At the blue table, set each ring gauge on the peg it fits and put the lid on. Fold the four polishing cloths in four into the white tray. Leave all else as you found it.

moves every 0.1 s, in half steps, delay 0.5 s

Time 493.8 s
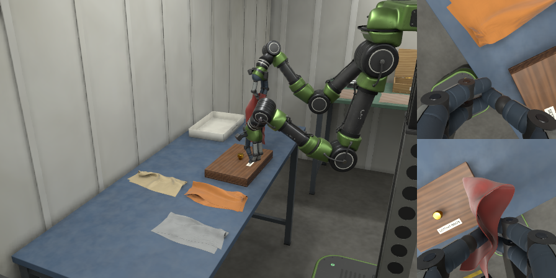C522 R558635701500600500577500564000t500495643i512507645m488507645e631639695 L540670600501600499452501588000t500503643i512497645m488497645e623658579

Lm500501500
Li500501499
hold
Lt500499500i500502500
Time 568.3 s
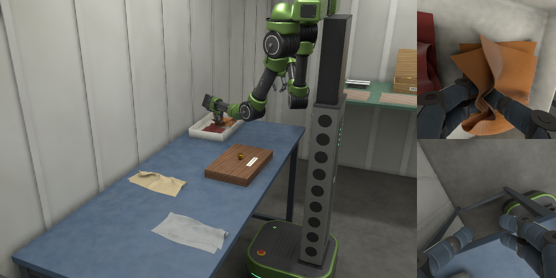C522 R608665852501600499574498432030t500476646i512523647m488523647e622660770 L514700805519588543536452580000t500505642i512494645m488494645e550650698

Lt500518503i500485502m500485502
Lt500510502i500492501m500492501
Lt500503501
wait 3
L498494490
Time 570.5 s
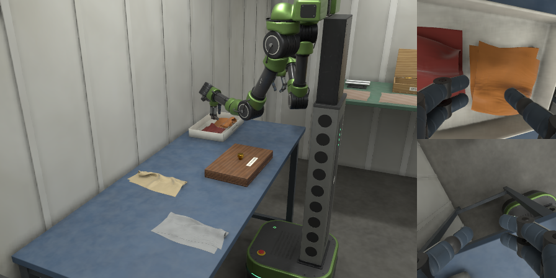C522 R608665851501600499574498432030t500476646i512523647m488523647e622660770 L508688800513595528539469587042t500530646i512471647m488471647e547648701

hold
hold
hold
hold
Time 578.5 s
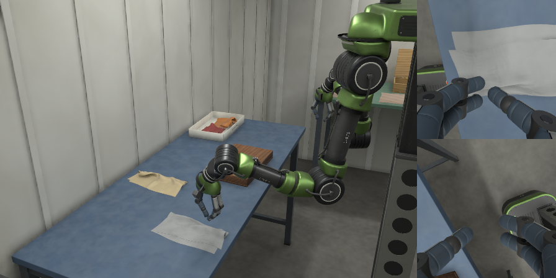C522 R640665711501600499574499433030t500476646i512523647m488523647e654660630 L495687524500600500419500559002t500510645i512490647m488490647e591658523

Lt500488494i500510495m500510496
L502498500t500495498i500504498m500504499
L502498502t500502501i500500501m500499501
Li500499500
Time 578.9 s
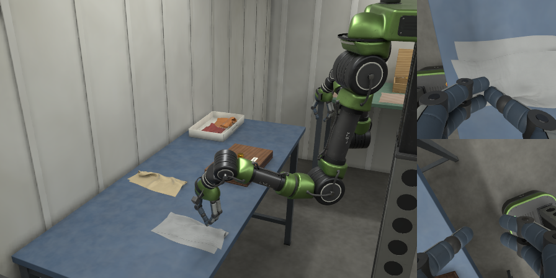C522 R640665711501600499574499433030t500476646i512523647m488523647e654660630 L495689521500600500418500558000t500505644i512495646m488494646e591658522

hold
Li500501500
Li500501500
hold
L502514500
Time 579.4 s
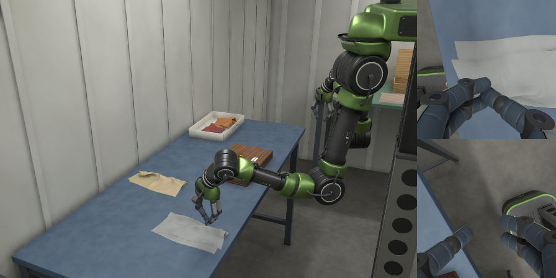C522 R640665710501600499574499433030t500476646i512523647m488523647e654660630 L495689521500600500418500558000t500503644i512496646m488496646e591658522

L500538500
L500560502
L498566502i500502499
L498562502498500500500
L498550502m500501499
L500538502t500499500
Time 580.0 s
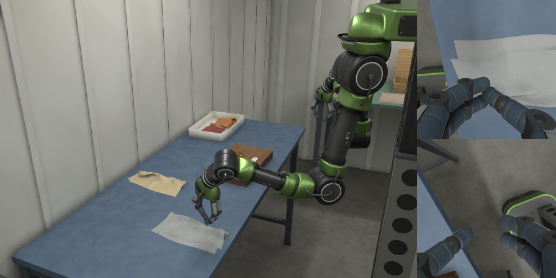C522 R640665711501600499574499433030t500476646i512523647m488523647e654660630 L495689521500600500418500558000t500504644i512495646m488495646e591658522

L502526500
L502518500m500501500
L502514498
hold
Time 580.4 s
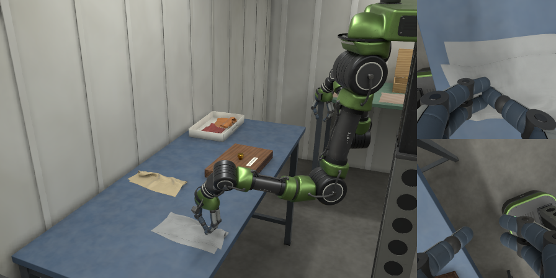C522 R640665711501600499574499433030t500476646i512523647m488523647e654660630 L494700522500600500418500558000t500504644i512496646m488495646e593659522

L502504498t500496498i500504498m500504498
Lt500488494i500510496m500509496
Lt500482489i500515492m500515492
Li500514493m500514493
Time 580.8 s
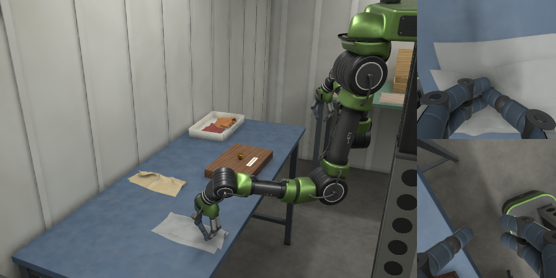C522 R640665711501600499574499433030t500476646i512523647m488523647e654660630 L494706522500600499418501558000t500504645i512496646m488495646e593659523

hold
hold
L498502496t500485492
L494502490
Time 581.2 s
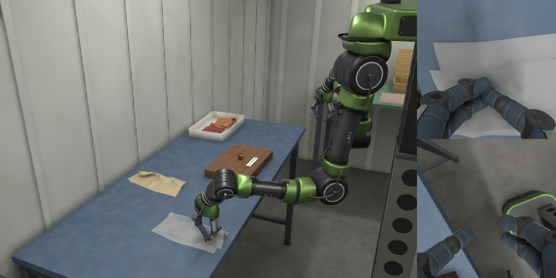C522 R640665711501600499574499433030t500476646i512523647m488523647e654660630 L494706522500600499418500558000t500503644i512496646m488496646e594659523

L492502486
L491502484
L491502484
L493502484
L493502484
L493502484
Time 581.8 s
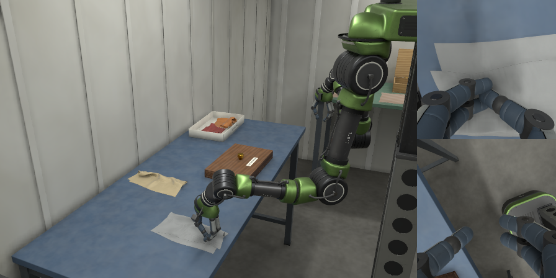C522 R640665711501600499574499433030t500476646i512523647m488523647e654660630 L494707521500600499418500558000t500500643i512498645m488497645e593659523

L491502484
L492502486
L494502490
hold
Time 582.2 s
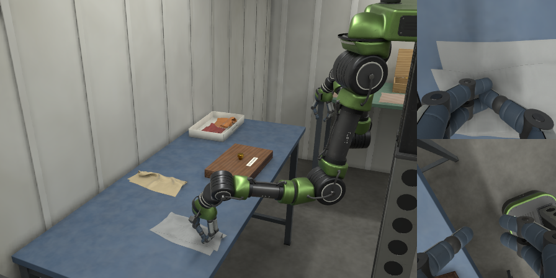C522 R640665711501600499574499433030t500476646i512523647m488523647e654660630 L492707519500600499418500558000t500500643i512498645m488497645e591658522

L502502496
hold
hold
L508502504
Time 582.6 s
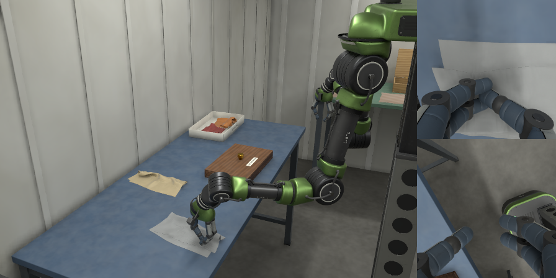C522 R640665711501600499574499433030t500476646i512523647m488523647e654660630 L490707517500600499418500558000t500500643i512498645m488497645e589658521

L514502510
L521502515
L523502517
L523502517
L523502517
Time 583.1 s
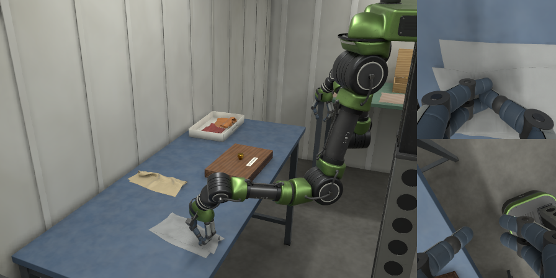C522 R640665711501600499574499433030t500476646i512523647m488523647e654660630 L490707516500600499418500558000t500500643i512498645m488497645e589658521

L523502517
L523502517
L521502517
L521502515
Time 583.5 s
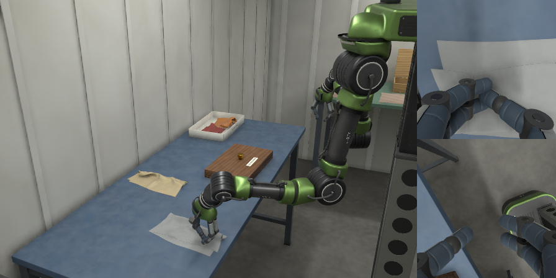C522 R640665710501600499574499433030t500476646i512523647m488523647e654660630 L492707519500600499418500558000t500500643i512498645m488497645e591658522

L514502512
hold
hold
hold
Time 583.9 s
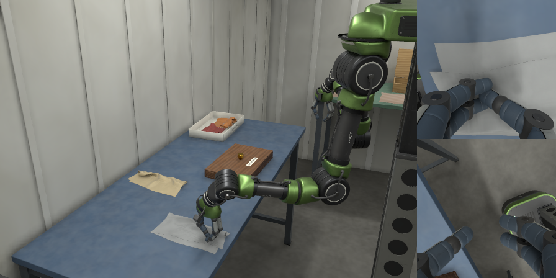C522 R640665711501600499574499433030t500476646i512523647m488523647e654660630 L496707522500600499418500558000t500500643i512498645m488498645e595659523

R502498498 L504500498
R502490498e500490500 L504492498e502492500
R502474498e500476500 L504478498e502476500
R502456498e500460502 L502458500e502460500
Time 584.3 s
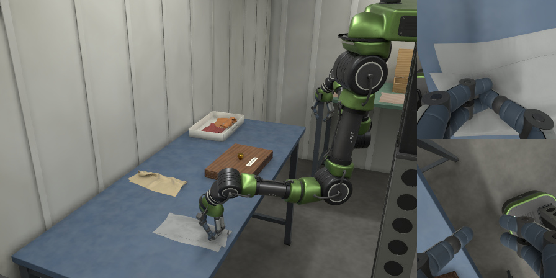C522 R640665711501600499574498433030t500476646i512523647m488523647e654660630 L498707524500600499418500558000t500500643i512498645m488498645e597659523

R502440498e500450506 L502440500e500450500
R502436498e500446508 L502436500e498448500
R502440500e500446506 L502440498e498448500
R502448500e500448502 L502446498e500448500
R502450500e500448498 L502450498e500448500
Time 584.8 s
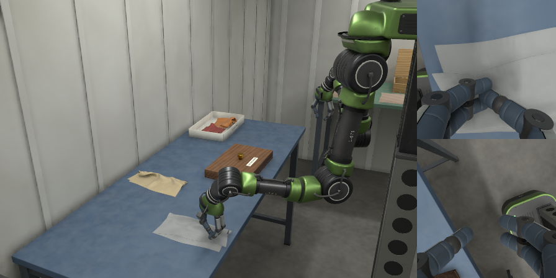C522 R640662710501600499574498433030t500476646i512523647m488523647e654658630 L498704523500600499418501558000t500500643i512498645m488497645e598658523

R502452498e500448496 L502452498t500488493i500511495m500511495e500448500
R502460498e500448490 L502460500t500494496i500506497m500505497e502448500
R502476498e500464490 Lt500501500i500501500m500501500e500464500
L502490500t500503501i500499501m500498501
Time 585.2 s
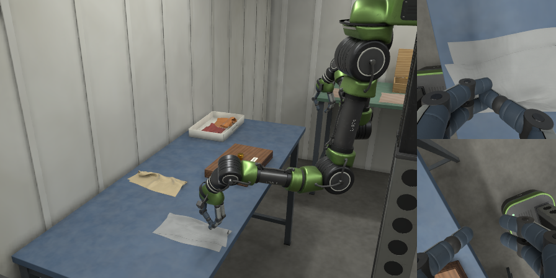C522 R640652710501600499574499433030t500476646i512523647m488523647e654649631 L498694524500600499418500558000t500500643i512498645m488497645e598649523

hold
Li500499500
hold
hold
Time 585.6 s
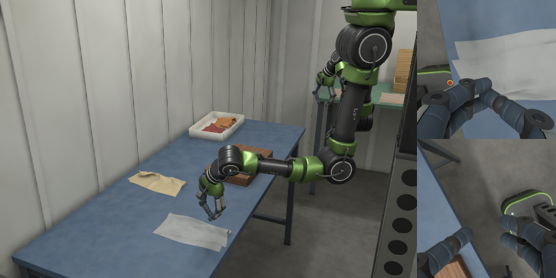C522 R640644711501600499574499433030t500476646i512523647m488523647e654640630 L498686523500600499418501558000t500501643i512497645m488497645e598640523

L502500500500514500500
L502504502500530500500t500503500i500498500m500498500
L502508504500542500500t500508501i500494501m500494501
L504510506500544500500t500509501i500493501m500493501
L504510506502544500500t500511502i500490501m500490501
L504508506502544500500t500506501i500494500m500495500
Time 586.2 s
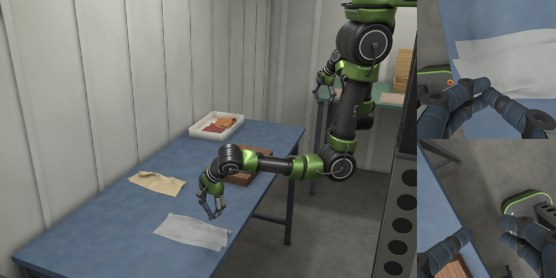C522 R640644710501600499574498433030t500476646i512523647m488523647e654638630 L498686524500600499418501558000t500503644i512496646m488496646e598638523

L504508506500546500500t500507500i500493500m500493500
L504508506500546500500t500504500m500496500
L504508506500546500500t500505500i500495500m500495500
L502508506500544500500i500496500m500496500
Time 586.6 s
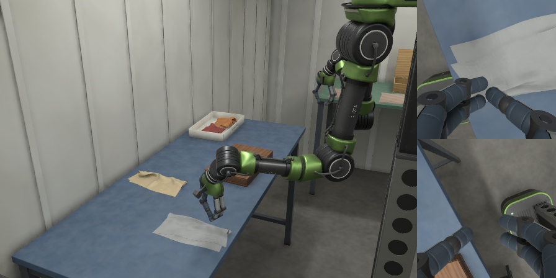C522 R640644710501600499574499433030t500476646i512523647m488523647e654638630 L498687524500600499432501573001t500509644i512491647m488491647e596638523

L504510506500544498500t500504500i500496500m500496500
L502510506500544498500t500504500i500496500m500496500
L504510506500544498500t500504500i500496500m500496500
L504508506500544500500t500503500i500496500m500496500
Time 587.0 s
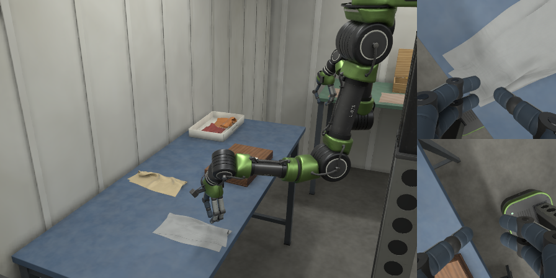C522 R640644710501600499574499433030t500476646i512523647m488523647e654638630 L499689526500600499454501589017t500518645i512484647m488484647e592637522

L504508506500544500500t500504500i500496500m500496500
L504510506500546500500i500496500m500496500
L504510506500544500500t500504500i500496500m500496500
L504512506500544498500t500503500m500496500
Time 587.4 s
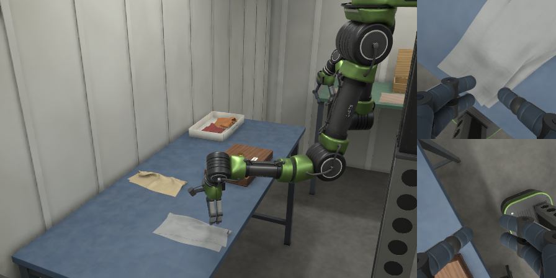C522 R640644710501600499574499433030t500476646i512523647m488523647e654638630 L499691527500600499479501598026t500522645i512479647m488479647e588636522

L504516506500542498500t500503500i500497500
L504520506500540500500t500503500i500497500m500497500
L504522506502538500500
L506524504500536500500
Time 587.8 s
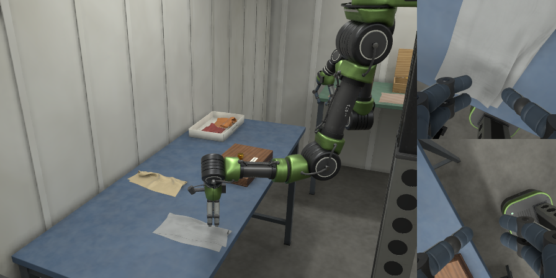C522 R640644710501600499574499433030t500476646i512523647m488523647e654638630 L500693528500600499506501600035t500527645i512475647m488475647e584635522

L504516502500526500500
hold
hold
hold
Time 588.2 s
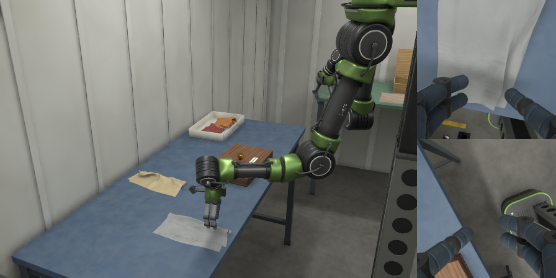C522 R640644710501600499574499433030t500476646i512523647m488523647e654638630 L500695529500600499531501595042t500530645i512471647m488471647e580634522

L502510500
L502520500
L502528502
L502528502
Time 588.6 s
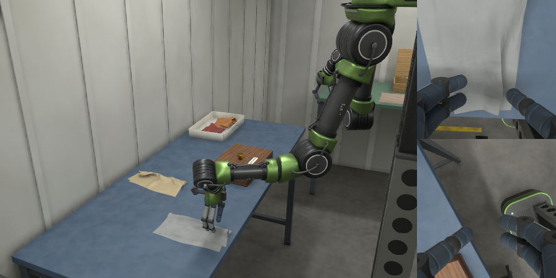C522 R640644710501600499574499433030t500476646i512523647m488523647e654638630 L500699530500600499547501588045t500531645i512470647m488470647e578634522

L502524500
L502520500
L502516500
L502512500
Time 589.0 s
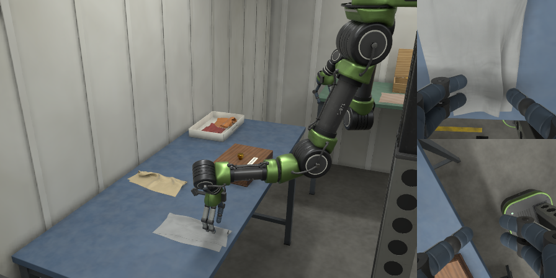C522 R640644710501600499574499433030t500476646i512523647m488523647e654638630 L500700530500600499547501588045t500531645i512470647m488470647e578634522

hold
L502504498
hold
hold
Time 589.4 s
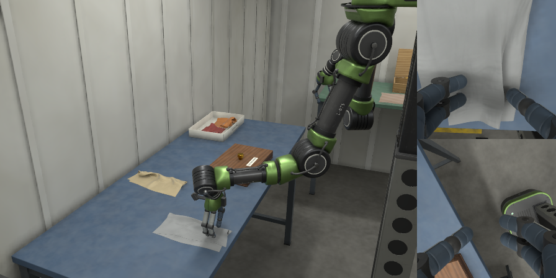C522 R640644710501600499574498433030t500476646i512523647m488523647e654638630 L500705530500600499547501588045t500531645i512470647m488470647e577633522

Lt500503500i500497500m500497500
L500502496t500505500i500495499m500495499
L500502494t500506500i500494499m500494499
L498502492t500506501i500494500m500494500
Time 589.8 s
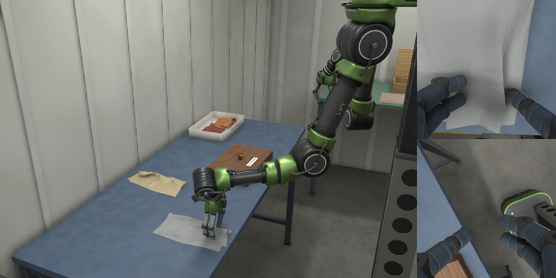C522 R640644710501600499574499433030t500476646i512523647m488523647e654638630 L500706530499600499547501588044t500531645i512470647m488470647e577633522

L500502492t500507500
L500502494t500508500i500496500m500496500
L500502494t500508500i500497500m500497500
L500502494t500508500i500495500m500495500
L500502494i500495501m500495501
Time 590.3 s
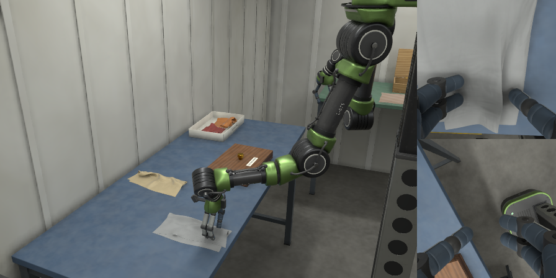C522 R640644710501600499574498433030t500476646i512523647m488523647e654638630 L500706530499600499547501588052t500535645i512466646m488466646e577633522

L500502494t500507500i500493501m500494501
L500502494t500506500m500494500
L498502492t500503500i500492500m500492500
L498502492t500499500i500493500m500493500
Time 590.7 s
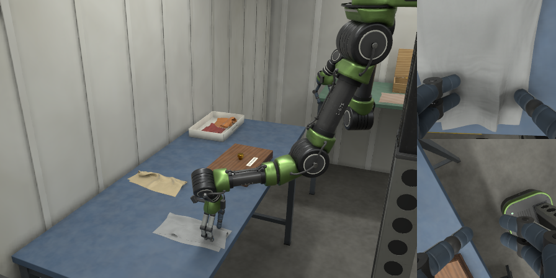C522 R640644710501600499574499433030t500476646i512523647m488523647e654638630 L500706529500600499547501588062t500541645i512462646m488462646e576633521

L498502492t500499500i500492500m500493500
L500502494i500493500m500495500
L500502494i500495500
Li500497500m500499500
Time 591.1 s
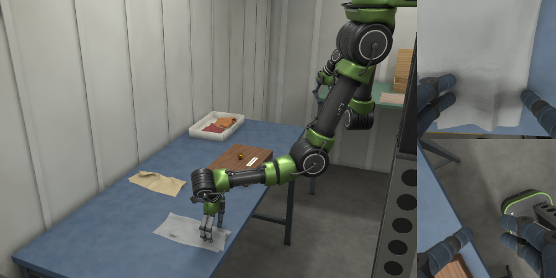C522 R640644711501600499574499433030t500476646i512523647m488523647e654638630 L499706528499600499547502588075t500549645i512457647m488457647e576633521

Li500499500
Li500501500m500501500
Lm500502500
Li500502500m500503500
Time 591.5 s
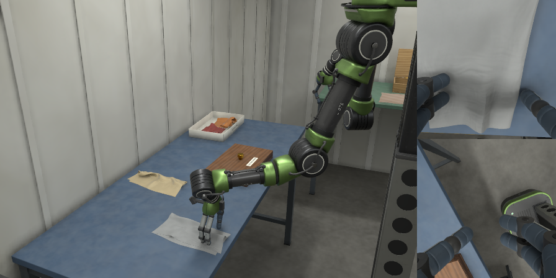C522 R640644710501600499574499433030t500476646i512523647m488523647e654638630 L499706527499600499547502588081t500548645i512450647m488449647e575632521

L504500498t500500501i500502500m500503500
L510500496i500503500m500504500
L516500493m500504500
L520502491i500502500
L520502491m500501500
L520502491
L520502491
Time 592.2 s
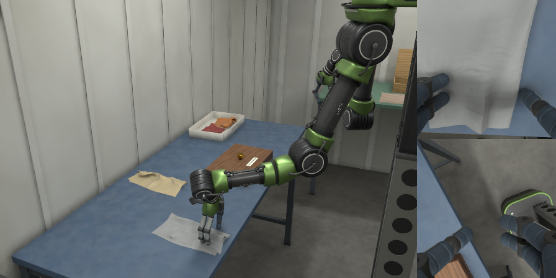C522 R640644710501600499574499433030t500476646i512523647m488523647e654638630 L498706526499600499547502588081t500548646i512451646m488451646e575632521

L516502493t500499499
hold
hold
Lm500500501
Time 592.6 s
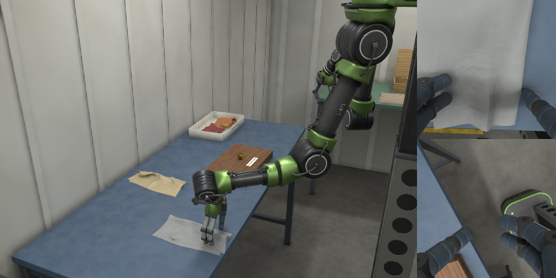C522 R640644710501600499574499433030t500476646i512523647m488523647e654638630 L501706525499600499547501588078t500548646i512453646m488453646e577633521

Li500501501
hold
L508502496t500501500
L512502492i500501500
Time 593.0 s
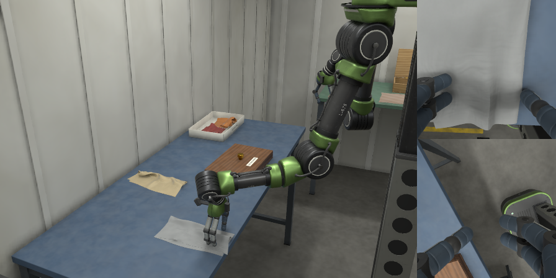C522 R640644710501600499574499433030t500476646i512523647m488523647e654638630 L503706524499600499547501588077t500547645i512453646m488453646e579634521

L516502487
L518502485
L518502485
L518502485
L518502485
L518502485
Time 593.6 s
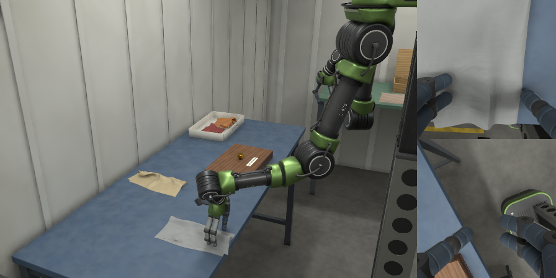C522 R640644711501600499574499433030t500476646i512523647m488523647e654638630 L504706524499600498547502588078t500548645i512453647m488453647e580634521

L518502485i500499500m500500499
L516502487
L512502490
L508502494
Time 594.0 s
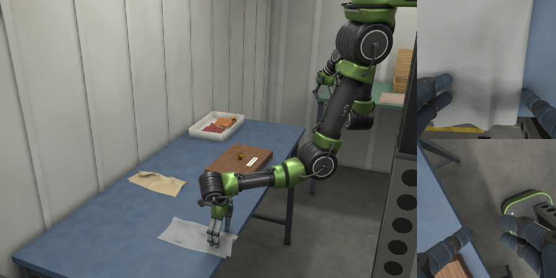C522 R640644710501600499574499433030t500476646i512523647m488523647e654638630 L506706522499600498547502588077t500548645i512454647m488453647e582635520

hold
hold
hold
L504488498502492498500
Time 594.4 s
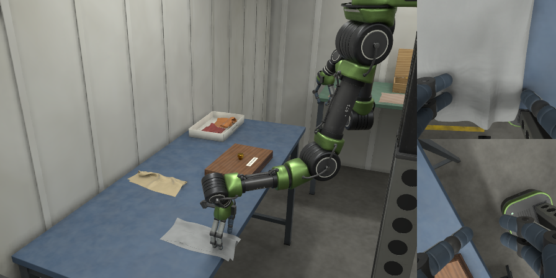C522 R640644710501600499574498433030t500476646i512523647m488523647e654638630 L508706520499600499547502588078t500548645i512453647m488453646e584635520

L504474496502486498500
L506464494502480500500
L508464494502478500500t500499501i500501500m500501501
L514470492508472500500
L516476489514466500500t500499500i500500499
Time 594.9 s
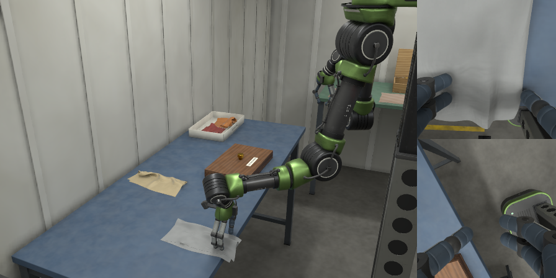C522 R640644711501600499574499433030t500476646i512523647m488523647e654638630 L509706519499600499547502588078t500548645i512453647m488453646e585635520

L518482485518462499500t500496500i500502500m500503500
L519484483518460499500t500499500m500501500
L521486483518460499500t500496500i500504501m500504500
L523486483518460499500t500499500i500501500m500501500
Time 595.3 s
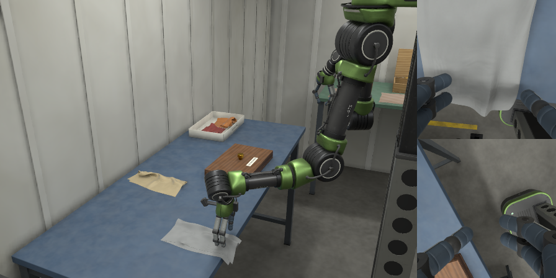C522 R640644710501600499574498433030t500476646i512523647m488523647e654638630 L510702518500600499538501592078t500548645i512453647m488453646e587636520

L523488485520460499500t500500499i500501500
L523486483520460499500t500499500
L523488483520460499500t500501500i500501500
L521488483518460501500t500499500
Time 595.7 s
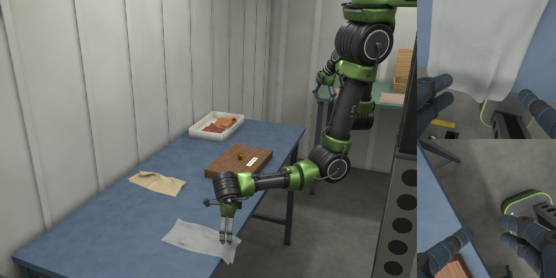C522 R640644710501600499574499433030t500476646i512523647m488523647e654638630 L512698516499600508518492598074t500545646i512454646m488455647e592637520

L523494483518462503500m500501500
L523496483520462505500
L523502485520462509500
L523506485520464511500
